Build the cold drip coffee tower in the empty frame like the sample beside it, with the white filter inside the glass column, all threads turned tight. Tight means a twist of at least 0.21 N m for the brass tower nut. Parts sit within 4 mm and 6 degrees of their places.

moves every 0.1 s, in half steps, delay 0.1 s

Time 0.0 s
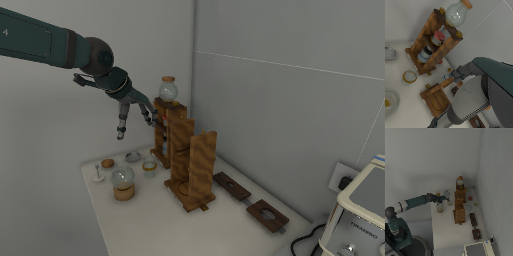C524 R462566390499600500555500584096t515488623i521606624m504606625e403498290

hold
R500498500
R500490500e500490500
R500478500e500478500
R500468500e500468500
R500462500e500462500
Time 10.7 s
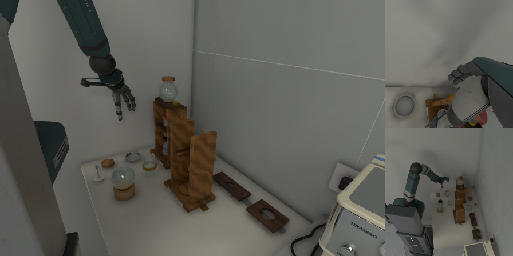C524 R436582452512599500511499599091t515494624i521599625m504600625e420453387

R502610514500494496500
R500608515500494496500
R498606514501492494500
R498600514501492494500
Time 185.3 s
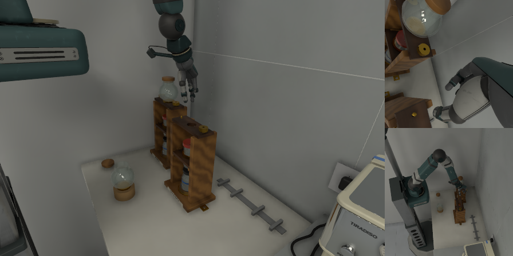C524 R499553428509595471544522587023t515520625i516573626m506544574e464412398

Rt502517500i505521500m499504511
Rt501512500i503521498m499505512
Ri503520495m499506512
Ri502520494m500508511
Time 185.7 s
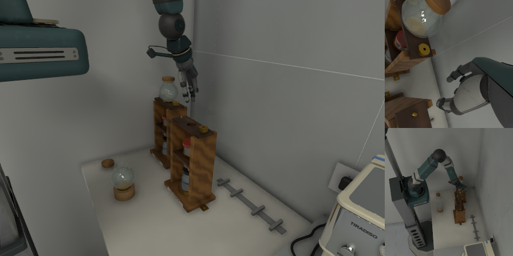C524 R499553428509595472544522587019t517538625i521598625m505545587e464412398

Ri501520492m500509511
Ri501516493m500510511
Ri501512494m500511510
Rm500513509
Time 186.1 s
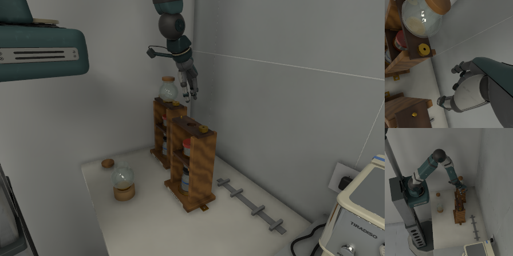C524 R499553428509595472544522587035t517539625i523622616m505555601e464412398

Rm500514508
Rm500515507
Rm500516506
Rm500516505
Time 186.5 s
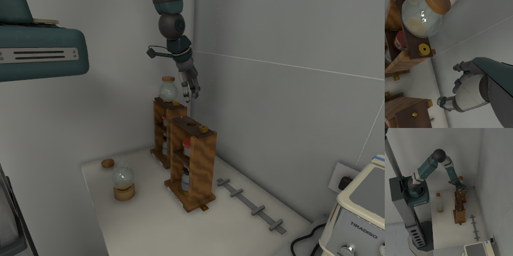C524 R499553428509595472544522587045t517539625i524625614m505573611e464412398

R501500498m499517504
Rm499518502
Rm500515502
Rm500511502
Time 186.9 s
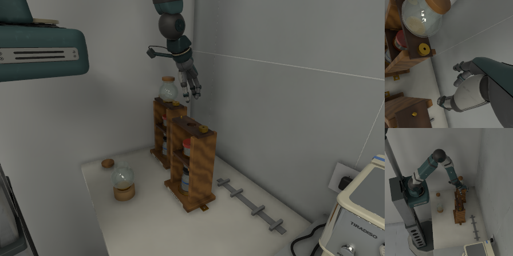C524 R499553428509595471544522587055t517539625i524625614m504594616e464412398

Rm500508502
Rm500507502
Rm500507502 B504500500
Rm500507502 B517500500
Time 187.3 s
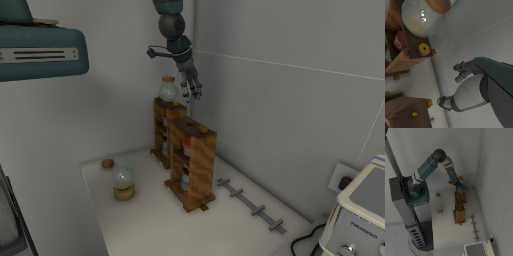C524 R499553428509595471544522587061t517539625i524625614m504605619e465412398

Rm500507501 B533500500
Rm500507501 B545500500
Rm500507500 B548500499
Rm500507500 B542500499
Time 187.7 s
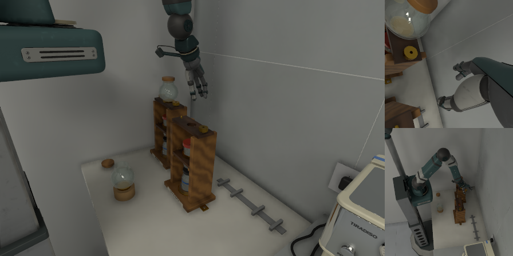C524 R507553436510595472544522587065t517539625i524625614m504613620e472412406

R495498496500500500500m500507500 B529500500
Rm500506500
Rm500506499
Rm500507499
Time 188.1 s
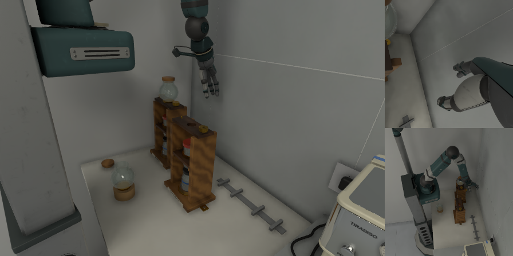C524 R517553445509595471544522587070t517539625i524625614m504623620e482412414

Rm500506499
Rm500506499
Rm500503499
hold
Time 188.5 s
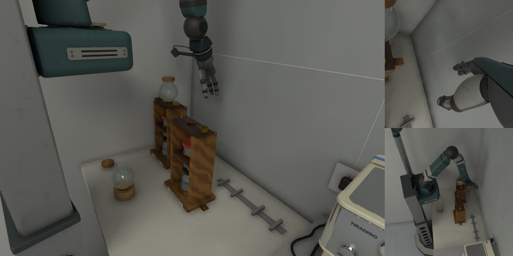C524 R516553444509595471544522587073t517539625i524625614m504630619e481412414

hold
hold
R502500501
R500500500i500504497m500497501
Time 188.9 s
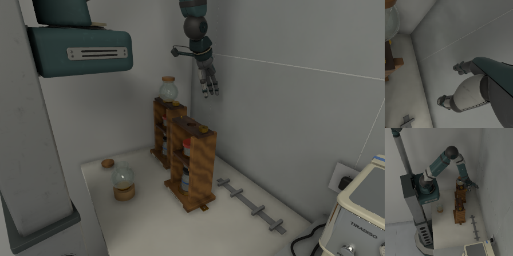C524 R516553444509595471544522587074t517539625i524625614m504632618e481412414

Ri501508494m500492503
Rm500492503
hold
hold
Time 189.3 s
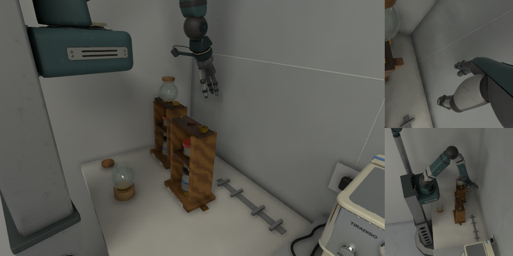C524 R516553444509595471544522587074t517539625i525632609m504624621e481412414

hold
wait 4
R498504504498496499500
R498508510496490500500
R496514518494482499500
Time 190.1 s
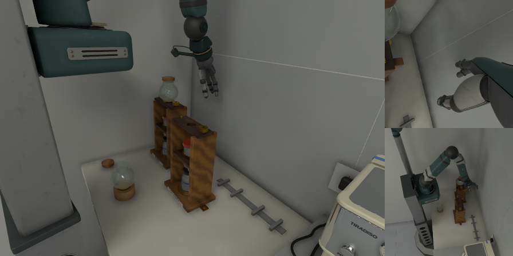C524 R516553445510595471542523588074t517539625i525633608m504623621e482412415

R495520526489476500500
R492526532487472499500
R491528535487468499500
R491530535487466501500
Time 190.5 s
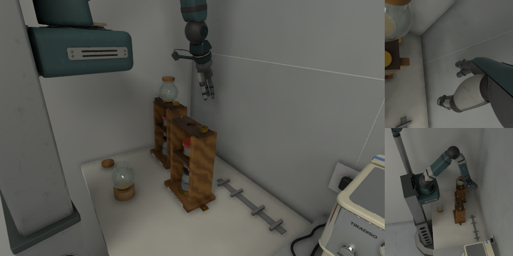C524 R515557449515593467529528592074t517539625i525633608m504623621e482415419

R491530535485464500500
R490530537487464499500
R490530537487466499500
R488532536487466499500
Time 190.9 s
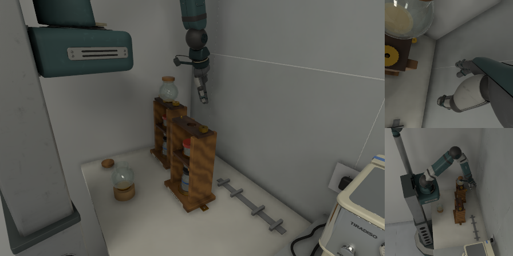C524 R514564457526589462502539592074t517539625i525633608m504623621e483423428

R488532536487464499500
R490530537487464499500
R490530537487466501500
R490530537488466501500
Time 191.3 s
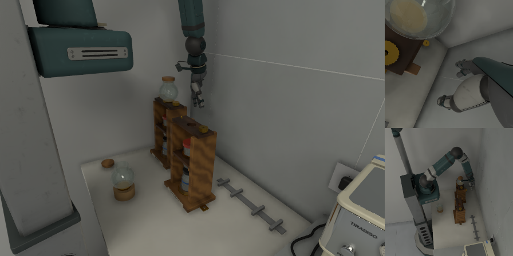C524 R512570465536585462479547586074t517539625i525633608m504623621e482430435

R490530537489464500500
R490530537489464500500
R487532538488464501500
R487532538488466501500
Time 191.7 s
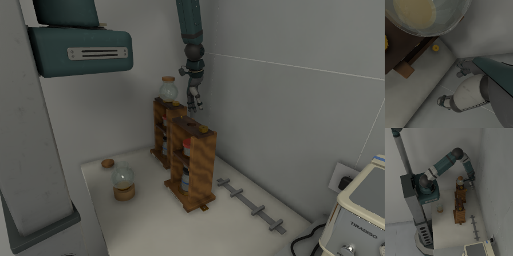C524 R511576472545582465459554573074t517539625i525633608m504623621e481438441

R485532539490464502500
R485532539491464500500
R483532538491464500500
R480532539490464502500
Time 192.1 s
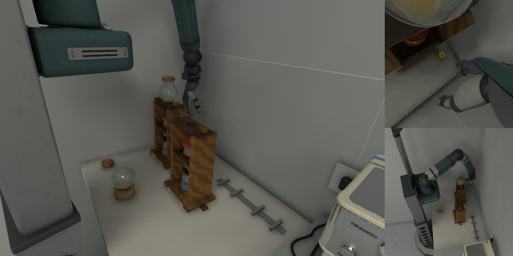C524 R509582480552580471443558558074t517539625i525633608m504623621e479445445

R478534540490464502500
R475536537493464501500
R472536533493464501500
R469534530495466502500
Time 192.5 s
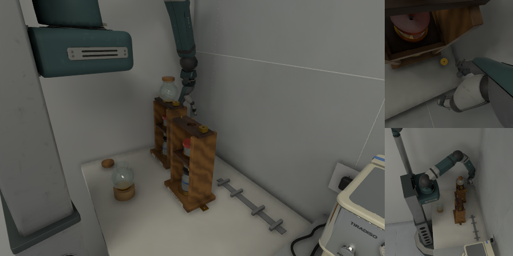C524 R504590489558579481428560535074t517539625i525633608m504623621e475457451

R470532524496472500500
R474524515497478501500
R483516510498486499500
R491508505500492500500
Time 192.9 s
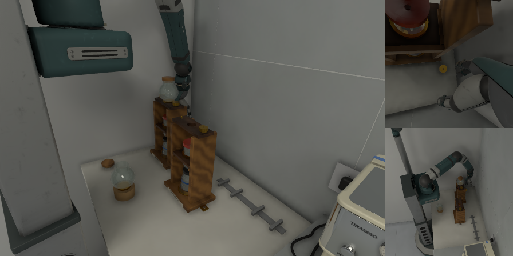C524 R498596494560579489423561519074t517539625i525633608m504623621e471462454

R497502501500498500500
hold
R500500500
R500502500
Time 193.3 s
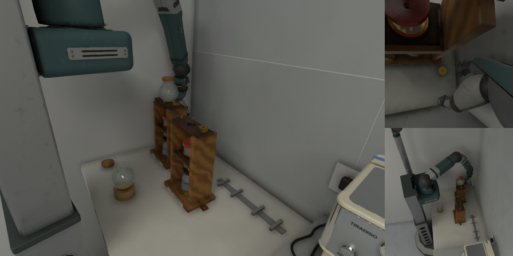C524 R497597494560579490422561517074t517539625i525633608m504623621e471463454

R499514502
R498532504
R496556505500498500500
R496572505
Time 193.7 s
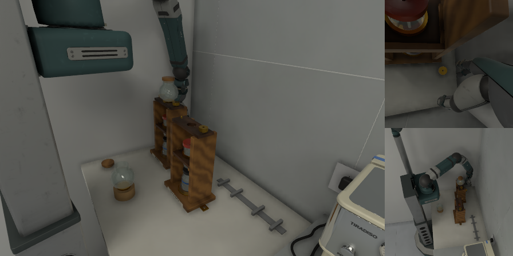C524 R497601495560580490422561517074t517539625i525633608m504623621e471466455

R497580503
R498580499
R500564500
R501544498
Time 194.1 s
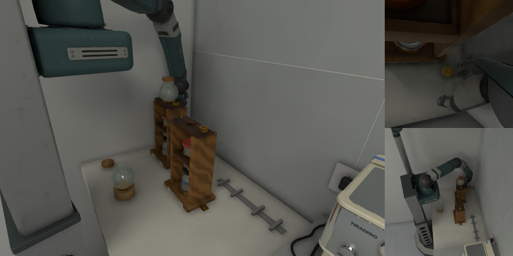C524 R496619495560580490422561516074t517539625i525633608m504623621e470485455

R504522495
R511508490
R520502485500502500500
R527500479497502501500
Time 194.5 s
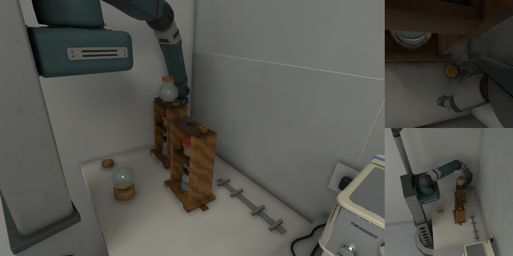C524 R498622494560579491422561517074t517539625i525633608m504623621e471488454

R534500473
R542500469497500501500
R547500464
R548498460500500500500
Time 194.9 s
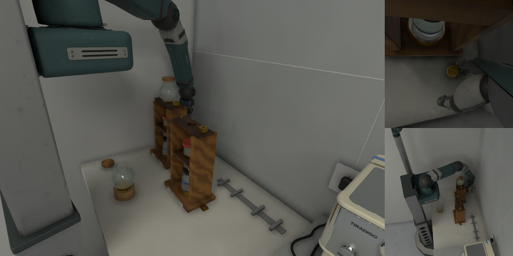C524 R507622487559580489422560516074t517539625i525633608m504623621e478487451

R547498459503500499500m500500501
R547498459503500497500
R544498456503502497500
R544498456506502496500
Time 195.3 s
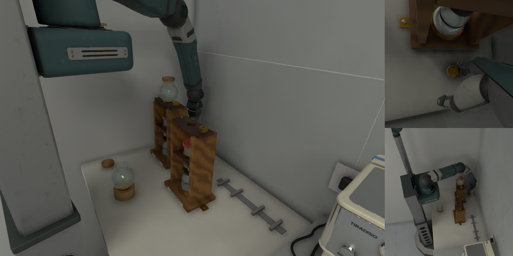C524 R516622478560579490423561518074t517539625i525633608m504624622e485485447

R541498457507500494500m500500499
R537498457507500494500
R529498460507500494500
R524498465508500492500
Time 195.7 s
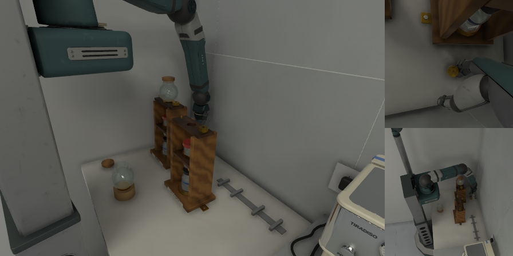C524 R524621470564577494426563521074t517539625i525633608m504623621e491481443

R520498470508500492500
R516498474507500494500
R512498477505500494500
R512498479507500494500
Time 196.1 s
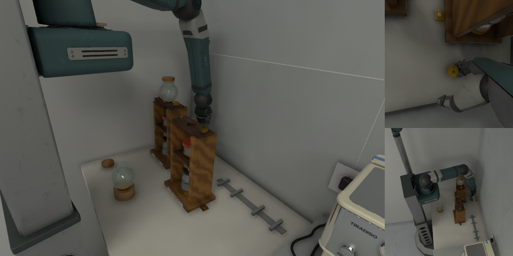C524 R528621465567574497429566524074t517539625i525633608m504624621e495479441

R510498478508500492500
R510498478505500494500
R512498479504500495500
R513498480502500495500
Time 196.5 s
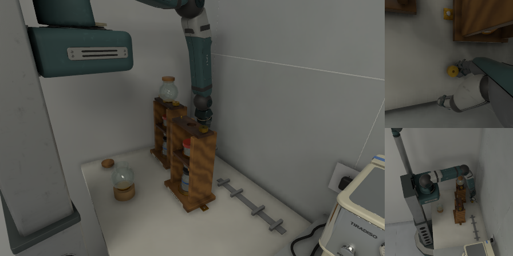C524 R530620461571571500432568527074t517539625i525633608m504624621e497478439

R520498476
R527500468500502496500
R534500463499504497500
R537500455498506499500
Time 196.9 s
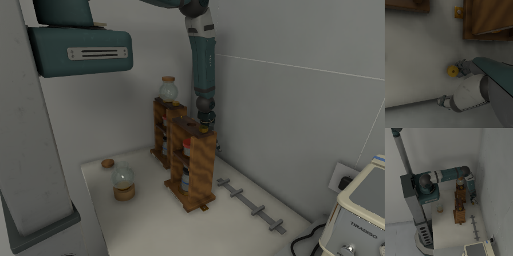C524 R535620455572569500434570528074t517539625i525633608m504624621e501478435

R538498454497508501500
R537498451497508501500
R536500448498508499500
R534500447499508497500
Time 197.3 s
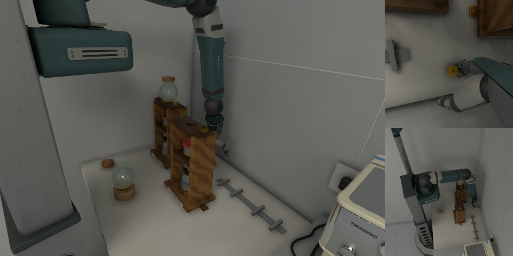C524 R543620445572569495435570531074t517539625i525633608m504624621e506477428

R530500452501508498500
R525498459501506498500
R518498469498504499500
R514500478
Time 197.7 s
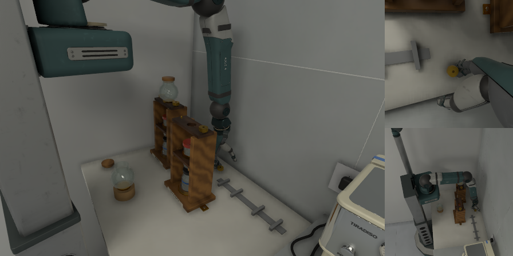C524 R548620436573568491438571533074t517539625i525633608m504624621e510477422

R508500488
hold
hold
R501500498
R501498498
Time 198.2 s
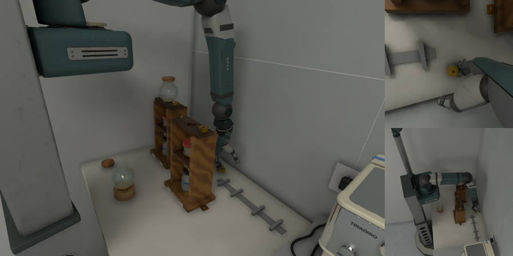C524 R549620435573568491438571533074t517539625i525633608m504624621e511477421

R499486502
R497476503
R495474502502504501500
R493478501502508501500
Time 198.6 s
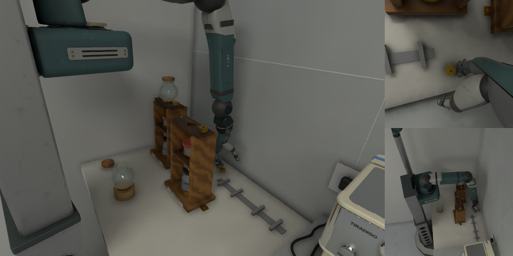C524 R548617435573568491438571533074t517539625i525633608m504624621e511475422

R491482500503516503500
R487488501504524506500
R485488500503530508500
R483486499502534510500
